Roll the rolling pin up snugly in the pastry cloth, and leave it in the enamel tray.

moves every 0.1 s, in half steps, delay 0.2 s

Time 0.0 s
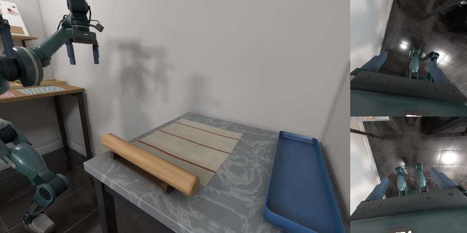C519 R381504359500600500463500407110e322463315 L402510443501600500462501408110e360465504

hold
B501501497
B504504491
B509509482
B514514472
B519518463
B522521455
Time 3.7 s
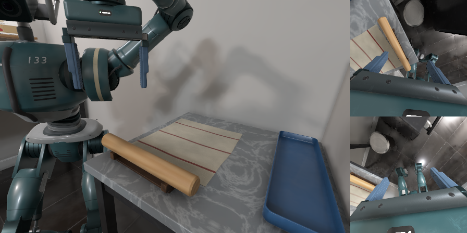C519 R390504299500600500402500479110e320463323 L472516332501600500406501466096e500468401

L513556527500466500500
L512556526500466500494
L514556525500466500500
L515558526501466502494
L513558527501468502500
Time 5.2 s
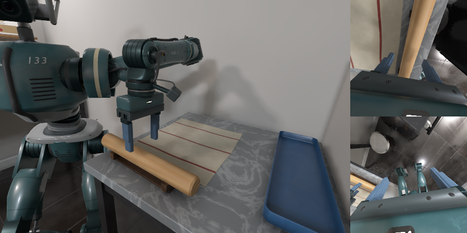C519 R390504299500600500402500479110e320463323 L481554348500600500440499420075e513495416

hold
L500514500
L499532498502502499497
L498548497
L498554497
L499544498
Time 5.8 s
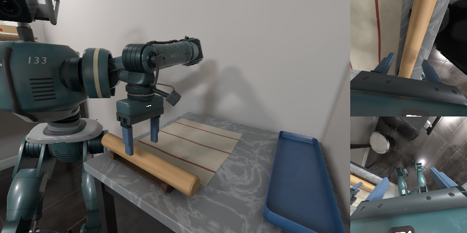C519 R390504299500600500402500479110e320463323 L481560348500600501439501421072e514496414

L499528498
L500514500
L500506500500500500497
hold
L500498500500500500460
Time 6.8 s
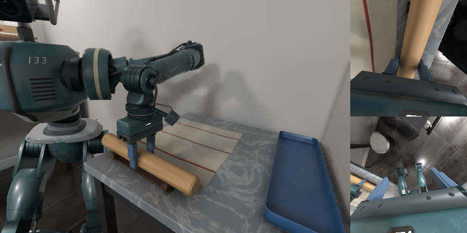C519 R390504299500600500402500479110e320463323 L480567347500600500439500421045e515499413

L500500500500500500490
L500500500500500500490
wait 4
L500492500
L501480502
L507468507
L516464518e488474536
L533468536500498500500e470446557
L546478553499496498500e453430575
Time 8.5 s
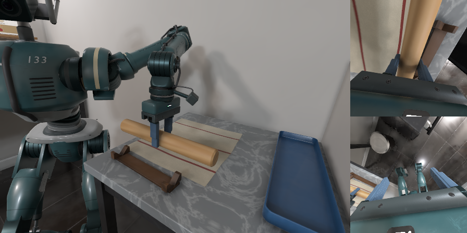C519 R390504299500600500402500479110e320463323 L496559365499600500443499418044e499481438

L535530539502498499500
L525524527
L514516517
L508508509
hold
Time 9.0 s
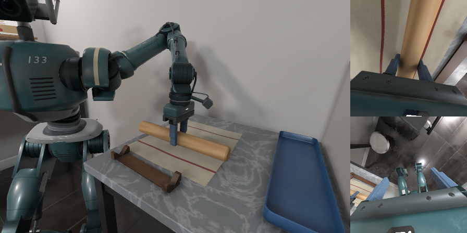C519 R390504299500600500402500479110e320463323 L505566376500600500444500417044e494479443

hold
hold
hold
L493504497
L490512495
L493514497500502500500
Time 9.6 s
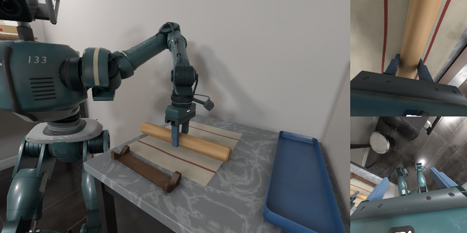C519 R390504299500600500402500479110e320463323 L505568376500600500444500417044e495479443

L497514499500502500518
L499508498
hold
hold
hold
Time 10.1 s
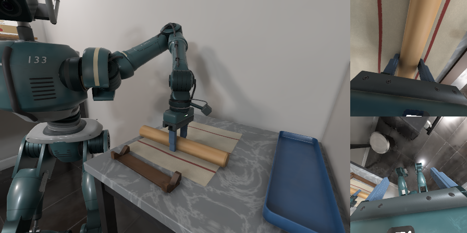C519 R390504299500600500402500479110e320463323 L505571376500600500443500418058e496480441

L500490500
L500476500
L499458498
L496448493500500500491
L489454479
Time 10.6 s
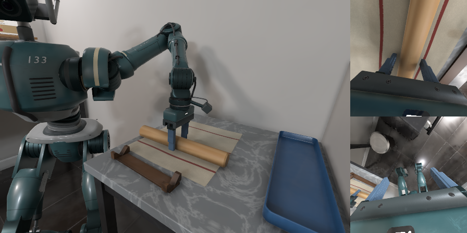C519 R390504299500600500402500479110e320463323 L504566376500600500443500418062e494479443

L481468463500500500479
L472488446
L467504438500500500485
L468518440
L474530448498500501492
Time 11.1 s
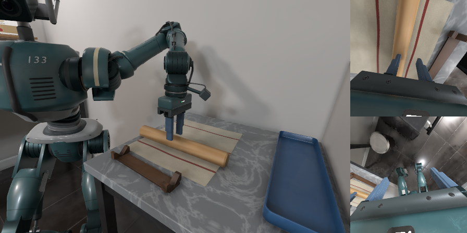C519 R390504299500600500402500479110e320463323 L499558366500600500443500418037e500481436

L481540463
L488542477
L493536490500500500500
L498524497
L499512498
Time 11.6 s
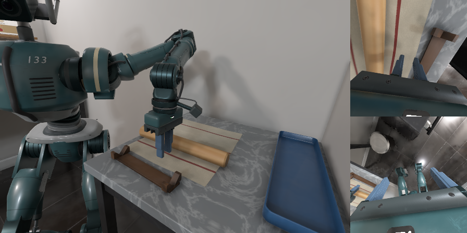C519 R390504299500600500402500479110e320463323 L494568356500600500443500418025e509489425

hold
hold
hold
L501502502
L502508503
L502514503
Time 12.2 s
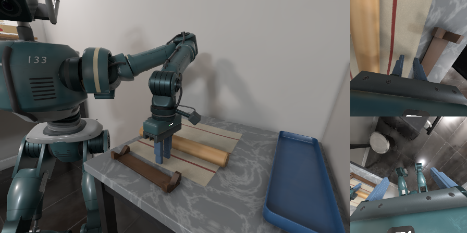C519 R390504299500600500402500479110e320463323 L494570355500600500443500418025e509490424

L501518502
L500516500
L500512500500500500497
L500510500
L498508501501500502490
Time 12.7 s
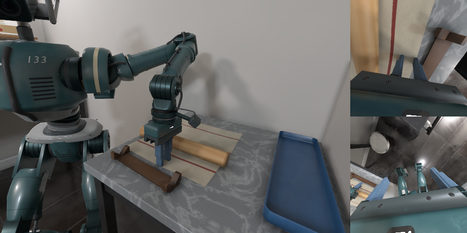C519 R390504299500600500402501479110e320463323 L494572356500600499443499418022e510490424

L500506504
L504506507502500499503
L505506508502500499496
L505506508
L505506508501498502493
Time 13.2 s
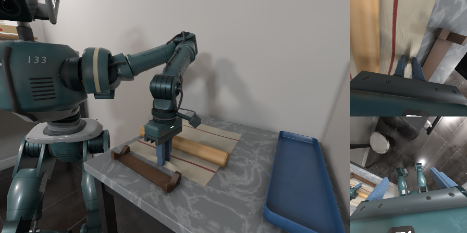C519 R390504299500600500402501479110e320463323 L495572356500600500443500418014e509489425

L505504508
L504504507500500500495
hold
L501506502
hold
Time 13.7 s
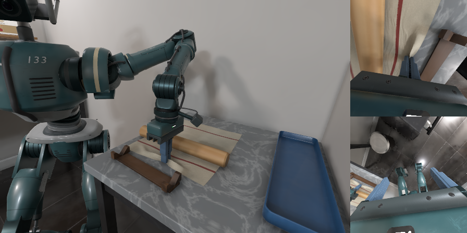C519 R390504299500600500402500479110e320463323 L495572358500600499444499417002e508488426

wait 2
L501490502
L503476505
L507462510
L510452515
L513452520
L517458527
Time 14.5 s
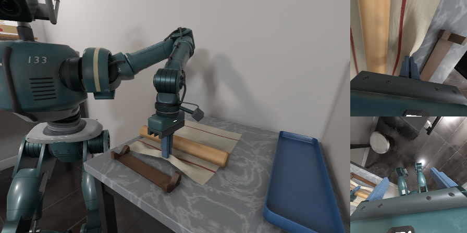C519 R390504299500600500402500479110e320463323 L497565360500600499444499417002e504483430

L523466533
L528474539
L530488543
L530500543
L531508544502500499500
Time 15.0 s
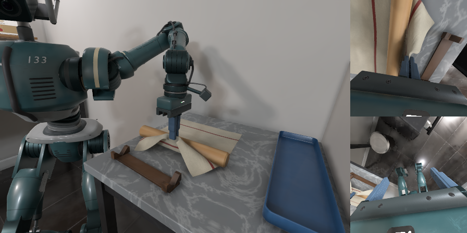C519 R390504299500600500402500479110e320463323 L502557368500600499444499417002e495478440

L531512544
L531514544
L531514544
L530516543
L526518540
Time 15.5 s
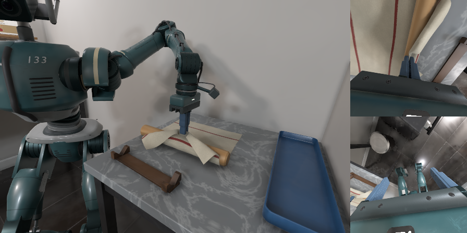C519 R390504299500600500402500479110e320463323 L512560382500600500444500417002e489477448

L523522535
L520524530
L519524526
L518522524
L514518522
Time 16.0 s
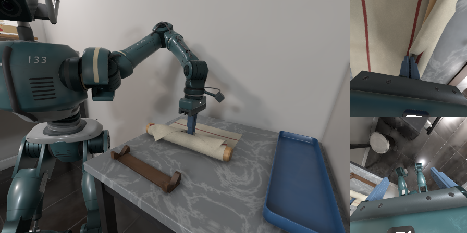C519 R390504299500600500402500479110e320463323 L517565390500600500444500417002e487478451

L511514517
L507508510
L502502503500500500511
L503500505
L504498507500500500513
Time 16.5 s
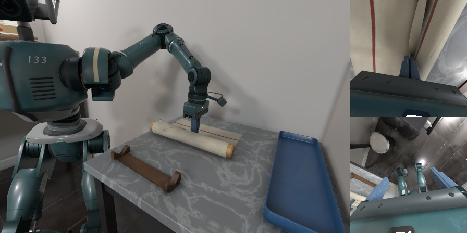C519 R390504299500600500402500479110e320463323 L520569395500600500444500417003e486479452

L507496510
L507490510
L504480507
L504470502
L503456501
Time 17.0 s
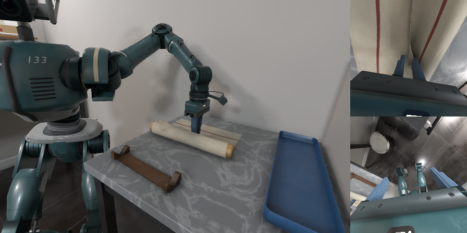C519 R390504299500600500402500479110e320463323 L522567397500600500444500417020e484478453

L500444500500500500508e482502516
L497452495e491518520
L492468488502500499519e503526515
L486484478e514530507
L479496471501498502506e522528500
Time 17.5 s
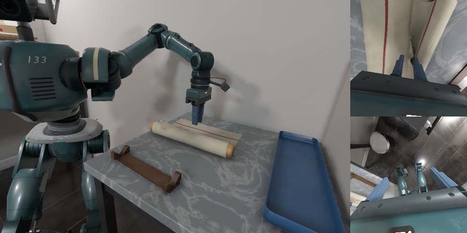C519 R390504299500600500402500479110e320463323 L521555396500600500444500417036e482481457

L467504457e527516490
L454510444e531506478
L444514436
L443516434
L454514447500500500500
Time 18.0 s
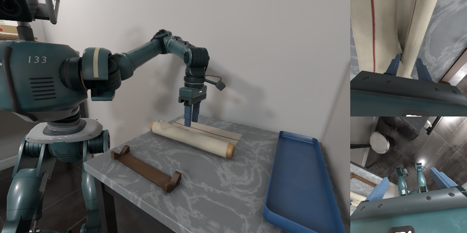C519 R390504299500600500402500479110e320463323 L513555385500600501444501417042e489485453

L466510462
L483504480
hold
hold
hold
